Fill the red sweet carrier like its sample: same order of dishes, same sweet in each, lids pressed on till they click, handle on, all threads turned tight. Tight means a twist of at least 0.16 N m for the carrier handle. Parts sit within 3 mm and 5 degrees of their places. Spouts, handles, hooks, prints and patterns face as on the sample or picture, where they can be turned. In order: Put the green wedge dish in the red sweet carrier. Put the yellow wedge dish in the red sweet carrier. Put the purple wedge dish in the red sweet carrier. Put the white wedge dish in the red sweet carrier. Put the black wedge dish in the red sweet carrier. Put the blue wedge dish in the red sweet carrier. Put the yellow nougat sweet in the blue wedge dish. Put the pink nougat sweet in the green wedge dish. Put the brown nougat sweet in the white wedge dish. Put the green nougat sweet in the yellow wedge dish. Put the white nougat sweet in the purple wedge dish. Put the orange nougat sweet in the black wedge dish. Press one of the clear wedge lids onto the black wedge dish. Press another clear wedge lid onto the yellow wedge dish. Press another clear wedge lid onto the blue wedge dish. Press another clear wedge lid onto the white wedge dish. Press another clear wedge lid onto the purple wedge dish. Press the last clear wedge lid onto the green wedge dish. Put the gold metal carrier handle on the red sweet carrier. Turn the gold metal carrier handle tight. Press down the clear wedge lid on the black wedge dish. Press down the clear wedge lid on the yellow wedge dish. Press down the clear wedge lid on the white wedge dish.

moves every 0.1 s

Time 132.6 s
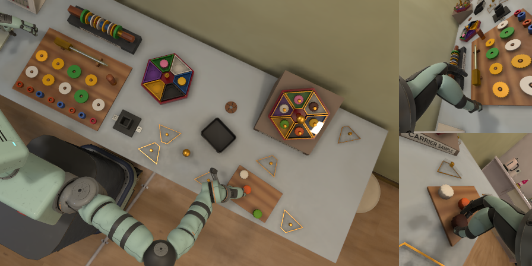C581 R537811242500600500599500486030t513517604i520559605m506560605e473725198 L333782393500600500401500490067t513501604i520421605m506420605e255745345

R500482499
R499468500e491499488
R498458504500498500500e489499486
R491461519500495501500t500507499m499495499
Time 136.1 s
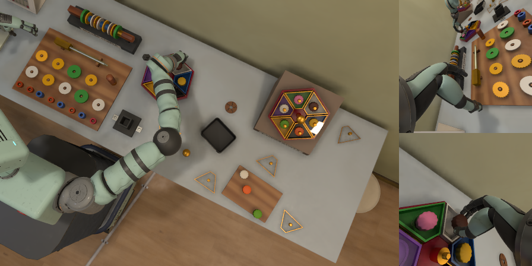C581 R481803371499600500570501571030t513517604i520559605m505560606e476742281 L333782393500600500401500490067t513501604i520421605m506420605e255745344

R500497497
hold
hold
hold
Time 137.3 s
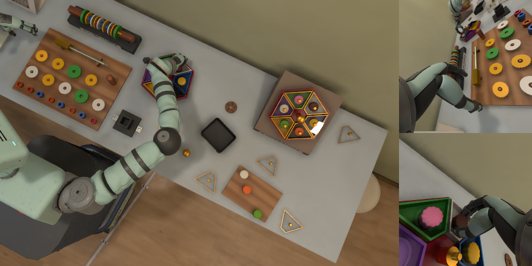C581 R480809371501600500570499571029t513517605i520559605m505559605e476745281 L333782393500600500401500490067t513501604i520421605m506420605e255745344

hold
hold
hold
R500499499t500506499i500499500m500498500
Rt500502500m500499500
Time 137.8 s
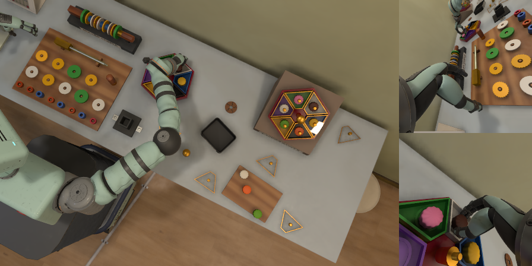C581 R480809371501600500570499571030t512517605i520559605m506559605e476745282 L333782393500600500401500490067t513501604i520421605m506420605e255745344

Rt500499500i500501500m500501500
Rt500499500m500502500
Rt500499500i500503500m500503500
Rt500498500i500503500m500504500
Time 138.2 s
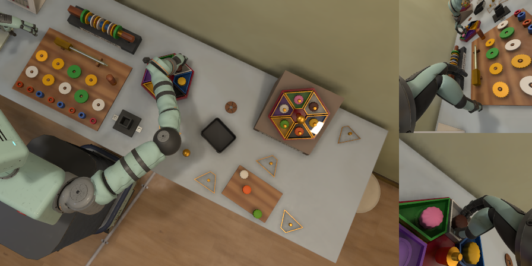C581 R480809371501600500570499571032t512515605i520560605m506559605e476745282 L333782393500600500401500490067t513501604i520421605m506420605e255745344

hold
Rt500497500i500502500m500505501
Rm501505501
Rt500496500i500503500m501506501
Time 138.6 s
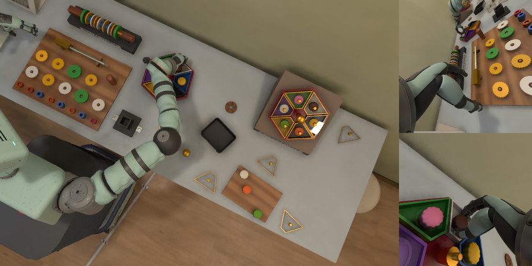C581 R480809371501600500570499571033t512515605i520561605m506560604e476745282 L333782393500600500401500490067t513501604i520421605m506420605e255745344

R501498498
R501491498t500495500m501506501
R500482498i500503500
R502468495t500497500m500503501
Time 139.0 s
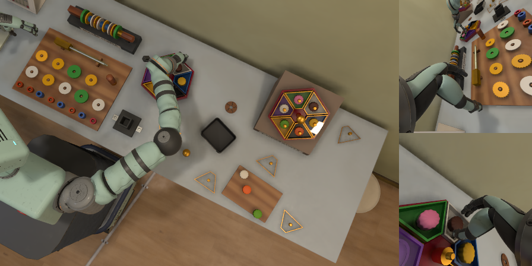C581 R481803371501600500570499571041t512511605i520564605m507566605e476743281 L333782393500600500401500490067t513501604i520421605m506420605e255745344

R505459489500501500500t500502500i500501500m499499500e503478492
R514465472500504500500t501503500i500499500m499498500
R523478456500506500500t501501500i500502500m499500499
R528489448500507501500
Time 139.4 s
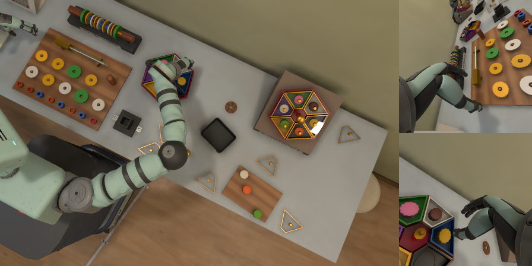C581 R488791357501600501575499566040t513513605i520565605m506565605e481734269 L333782393500600500401500490067t513501604i520421605m506420605e255745344

R530497445499508501500
R530500445499508500500m500501500
R530500445499508500500
R530499444499508501500
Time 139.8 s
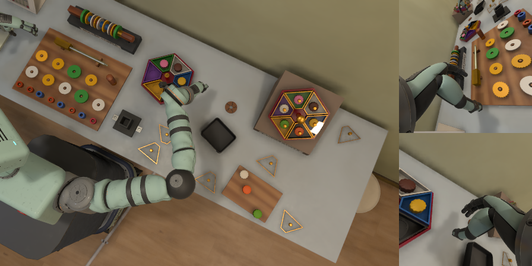C581 R500790333501600500582499557041t513513605i520566605m505566605e487731248 L333782393500600500401500490067t513501604i520421605m506420605e255745344

R530500444500508501500
R531500444500508500500
R530500445499508500500
R530499446499508500500
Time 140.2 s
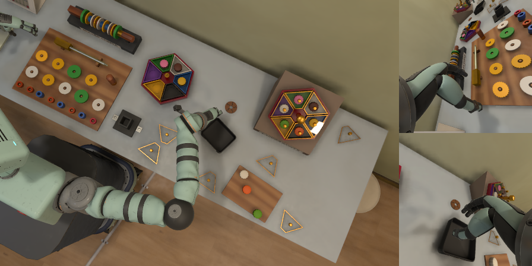C581 R513791309501600501588499547041t513513605i520566605m505566605e486729226 L333782393500600500401500490067t513501604i520421605m506420605e255745344

R530499445499508500500
R529500445499508500500
R529499446500507500500
R530499446500507500500
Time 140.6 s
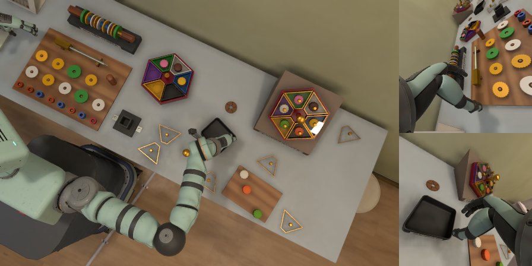C581 R526791285501600500593499536041t513513605i520566605m505566605e480726210 L333782393500600500401500490067t513501604i520421605m506420605e255745344

R530499445500508500500
R530500445500508500500e488498479
R529500446500508500500e490500482
R529499446499508500500e491500486
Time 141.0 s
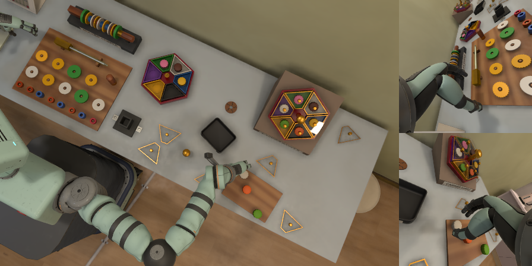C581 R539791261500600501597499525041t513513605i520566605m505566605e473724199 L333782393500600500401500490067t513501604i520421605m506420605e255745344

R530499446499508500500
R530500446500507500500
R529499446500507500500
R529500445500508500500
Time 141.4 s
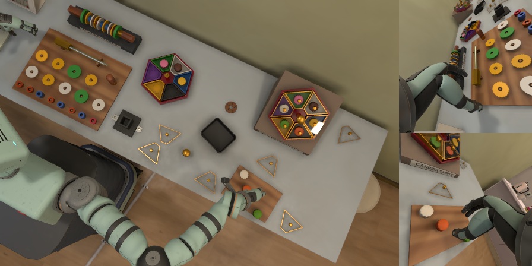C581 R551791237500600500599500514041t513513605i520566605m505566605e470723194 L333782393500600500401500490067t513501604i520421605m506420605e255745345

R529502447500508499500
R524513456499506499500
R518523466499505500500
R511524481
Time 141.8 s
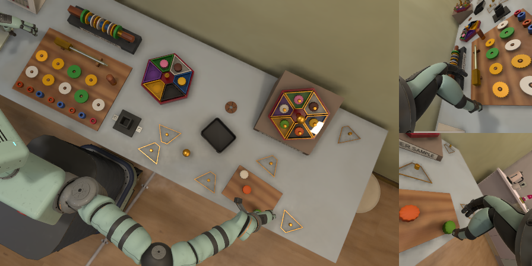C581 R560797220500600500600500505041t513513605i520566605m505566605e472725196 L333782393500600500401500490067t513501604i520421605m506420605e255745345

R505519493
R501510497
R500503499
hold
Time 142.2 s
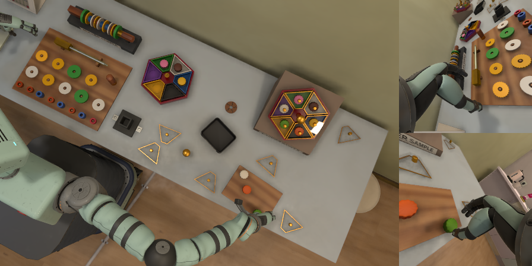C581 R561801219500600500600500505041t513513605i520566605m505566605e474726198 L333782393500600500401500490067t513501604i520421605m506420605e255745344

hold
hold
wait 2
R501501499
hold
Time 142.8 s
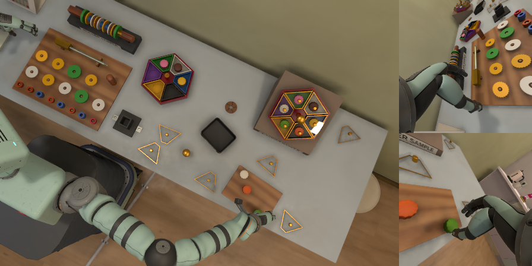C581 R561802220500600500600500505041t513513605i520566605m505566605e474726199 L333782393500600500401500490067t513501604i520421605m506420605e255745344

hold
hold
R500504499
R500510499
R501516499
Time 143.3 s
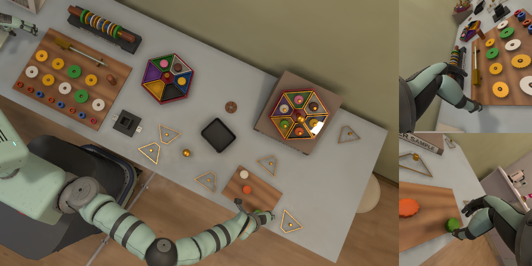C581 R561804220500600500600500505041t513513605i520566605m505566605e475726200 L333782393500600500401500490067t513501604i520421605m506420605e255745344

R501519499501501500500
R501516499
R501512499
R501506498
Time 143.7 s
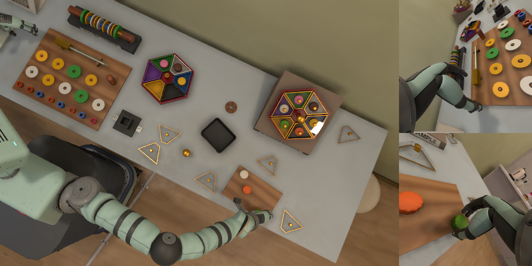C581 R561811220500600500600500504041t513513605i520566605m505566605e477728203 L333782393500600500401500490067t513501604i520421605m506420605e255745344

hold
hold
Rt500503500i500498500m500498500
Rt500505500i500495500m500496500
Rt500505500m500496500
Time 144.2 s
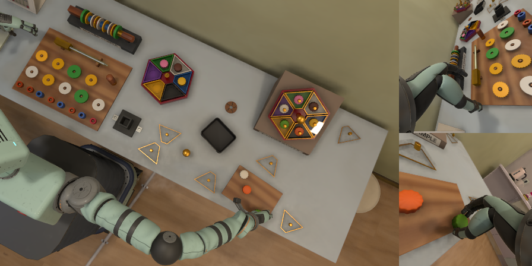C581 R561812220500600500600500504035t513516605i520563605m505564605e478728203 L333782393500600500401500490067t513501604i520421605m506420605e255745344

Rt500505500i500495500m500496500
Rt500504500i500496500m500496500
Rt500499500i500496500m500498500
Rt500502499i500499500m500499500
Rt500507498i500499499m500498499
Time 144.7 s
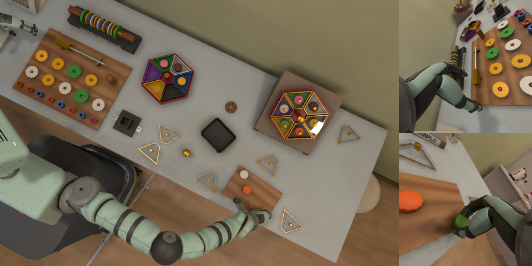C581 R561811220500600500600500504031t513516605i520559605m505561605e478728203 L333782393500600500401500490067t513501604i520421605m506420605e255745344

Rt500509498
Rt500508499i500498499m500497499
Rt500506499i500497500
hold
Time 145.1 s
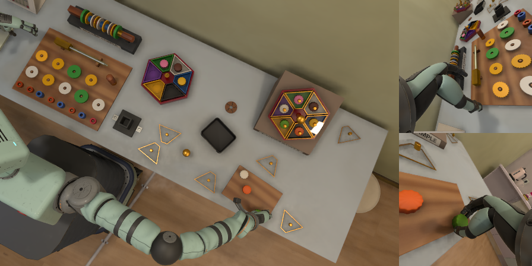C581 R561812220500600500600500504030t513519604i520560605m505562605e478728203 L333782393500600500401500490067t513501604i520421605m506420605e255745344

hold
R501492499
R501482499
R499469499500499500500
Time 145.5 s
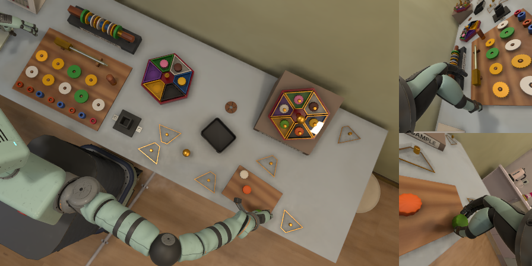C581 R561808220500600500600500504030t513519604i520560605m505562605e476727202 L333782393500600500401500490067t513501604i520421605m506420605e255745344

R496459502500498500500
R486461515500493500500e485494480
R476469530500487500500e485496481
R468483539500484501500e488496487
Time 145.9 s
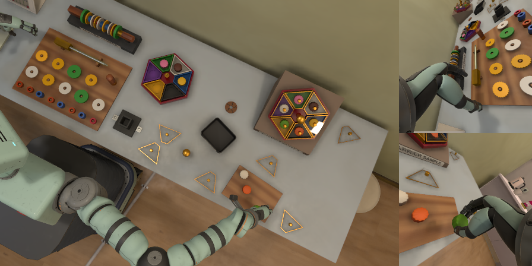C581 R555792227501600500599499515030t513519604i520560605m505562605e469724193 L333782393500600500401500490067t513501604i520421605m506420605e255745344

R464495544500482501500e493498493
R462500546501481501500
R462501546501480501500
R461501546501480501500t501506499i499497499
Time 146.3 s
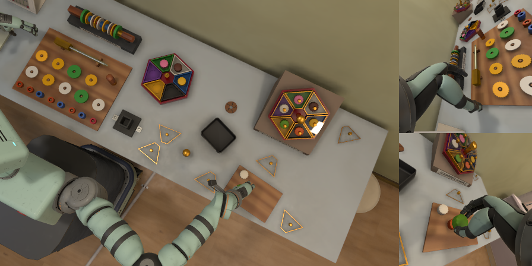C581 R539790247501600500591499542030t513519604i520560605m505562605e466722190 L333782393500600500401500490067t513501604i520421605m506420605e255745345

R461501546501481501500
R461501546500481501500e509504508
R461501546500480501500e512506511
R461500547501480501500
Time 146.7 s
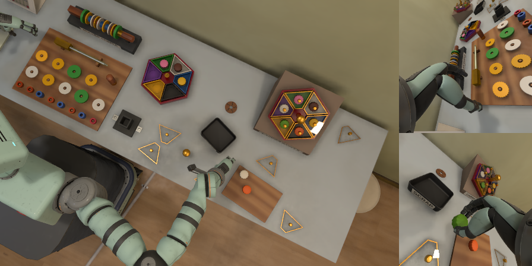C581 R522790268501600499575500566030t513519604i520560605m505561605e468723192 L333782393500600500401500490067t513501604i520421605m506420605e255745345

R461500547501481502500
R462501545500481502500
R462501545500481501500
R461500546501481501500
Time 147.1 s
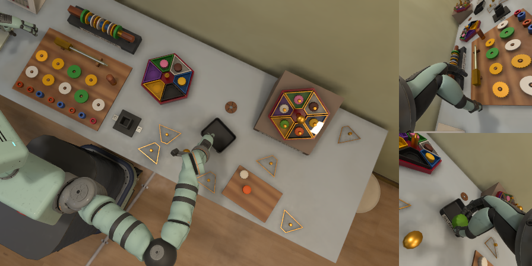C581 R506791289500600499553501585030t513519604i520560605m505561605e475724201 L333782393500600500401500490067t513501604i520421605m506420605e255745345

R461499545501481501500
R462499545501481500500
R462499545501481500500
R462499545500481501500
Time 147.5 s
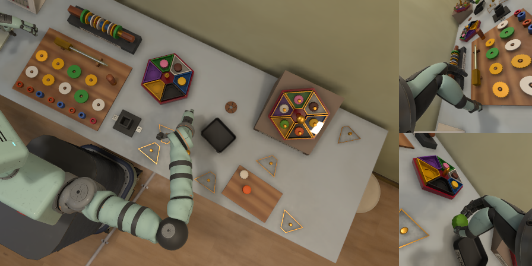C581 R489791310500600500526500596030t513519604i520560605m505561605e483726216 L333782393500600500401500490067t513501604i520421605m506420605e255745344

R463499545500481501500
R463499545501481500500e508503552
R462499544501481500500e504502554
R463498544501481500500e501506554
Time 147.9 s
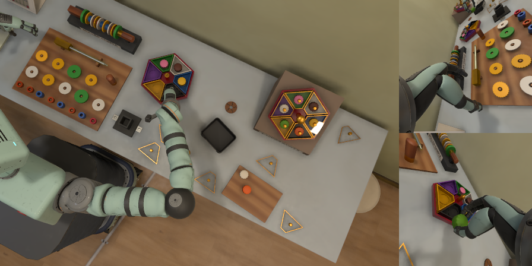C581 R472791331500600499497501600030t513519604i520560605m505561605e487728237 L333782393500600500401500490067t513501604i520421605m506420605e255745344

R464501543501482500500
R471514534501486500500
R479524524501490501500
R490525512501495501500
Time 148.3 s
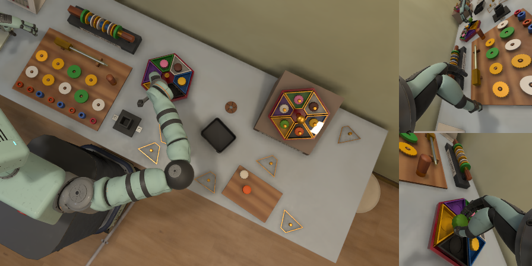C581 R459797347500600499475501597030t513519604i520560605m505561605e486733256 L333782393500600500401500490067t513501604i520421605m506420605e255745344

R498519502501498500500
R500509498
hold
hold
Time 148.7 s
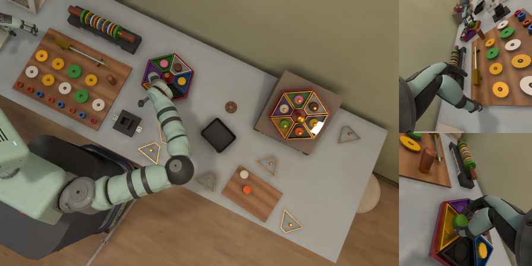C581 R458802348500600500473500596030t513519604i520560605m505561605e486736258 L333782393500600500401500490067t513501604i520421605m506420605e255745344

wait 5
R500498498
hold
hold
R500502498
R500507498500501500500
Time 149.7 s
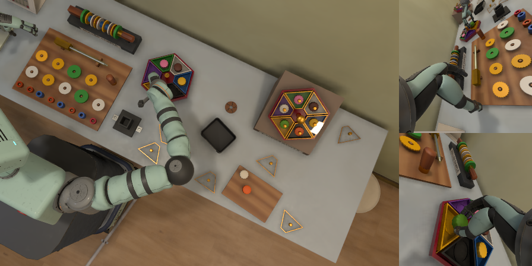C581 R458803348500600500473500596030t513519604i520560605m505561605e486736258 L333782393500600500401500490067t513501604i520421605m506420605e255745344

R500509498
R500510499
R500509499
R500507498
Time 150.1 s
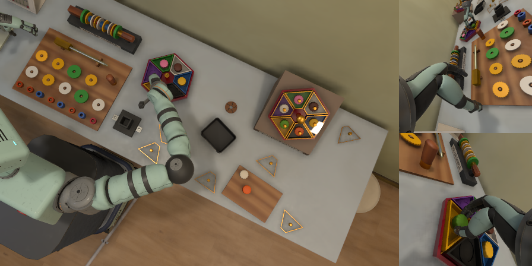C581 R458808348500600500474500597030t513519604i520560605m505561605e486739259 L333782393500600500401500490067t513501604i520421605m506420605e255745344

R500503498
hold
hold
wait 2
R499500499
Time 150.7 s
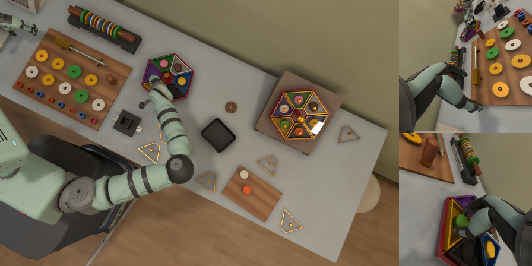C581 R458809348500600500474500597029t513519604i520560605m505561605e486739259 L333782393500600500401500490067t513501604i520421605m506420605e255745344

hold
hold
hold
R500499499
Rt500505500i500498500
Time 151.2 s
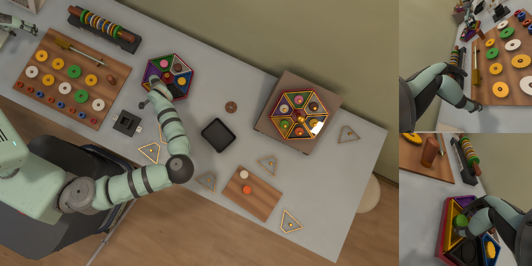C581 R458809348500600500474500597029t513518604i520560605m505561605e486739259 L333782393500600500401500490067t513501604i520421605m506420605e255745344

Rt500502500i500499500m500499500
Rt500499500i500501500m500501500
R500499499i500502500m500502500
Rt500499500i500502500
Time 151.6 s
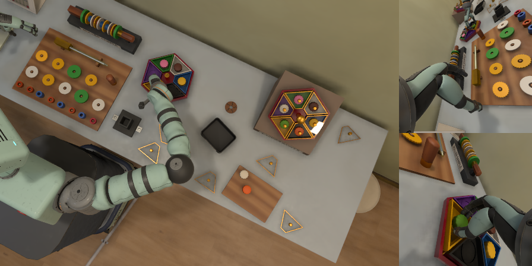C581 R458809348500600500474500597032t513516605i520561605m505561604e486739259 L333782393500600500401500490067t513501604i520421605m506420605e255745344

Rm500502500
R500498499
R500491499m500503501
R501482498
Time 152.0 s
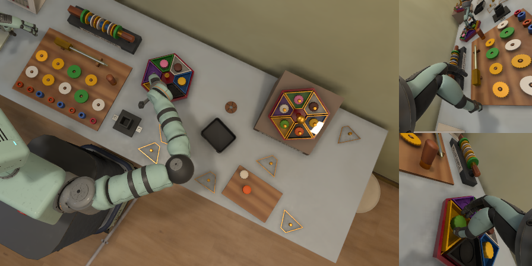C581 R458806348500600500474500597034t513516605i520562605m505563605e486739259 L333782393500600500401500490067t513501604i520421605m506420605e255745344

R502469496500501500500m500501500
R506460492500503500500t500499500i500501500
R520466480500509500500
R534478467500515501500t499497500i500503501m500502501e504485464
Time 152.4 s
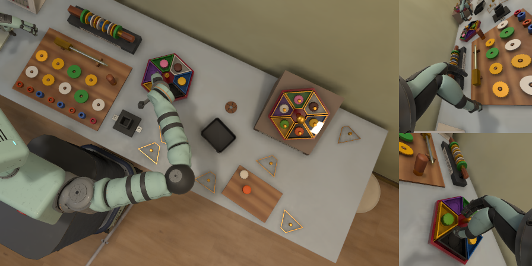C581 R464792342500600500484500599035t513515605i520563605m505563604e487732251 L333782393500600500401500490067t513501604i520421605m506420605e255745344

R541489459500518501500i500503501m500503501e502488457
R543496457500519500500i500503500
R543500458500520500500
R544499458500520500500
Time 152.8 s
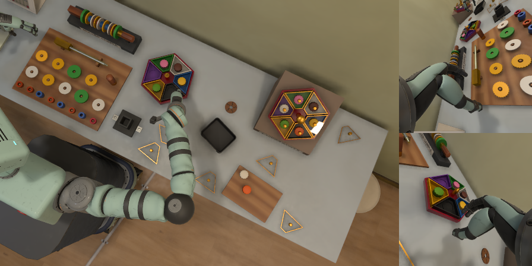C581 R482791324499600501513499599040t513513605i520566605m505566605e486728230 L333782393500600500401500490067t513501604i520421605m506420605e255745344

R544499457499519500500
R543499457499519500500
R543499458499520500500
R543499458499519499500
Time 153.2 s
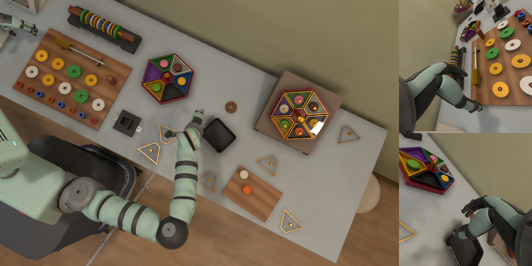C581 R501791305499600500542500591041t513513605i520566605m505566605e482726214 L333782393500600500401500490067t513501604i520421605m506420605e255745344

R543499458500519499500
R544499458500520500500
R544500457500520500500
R543500458500519500500
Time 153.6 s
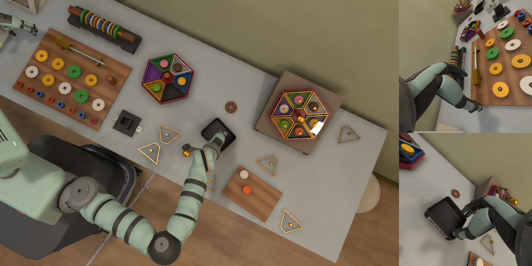C581 R520791286499600501567500574041t513513605i520566605m505566605e477725204 L333782393500600500401500490067t513501604i520421605m506420605e255745344

R543499458499519499500
R543499458499519499500e498502494
R543500458500519500500
R542502459500519500500
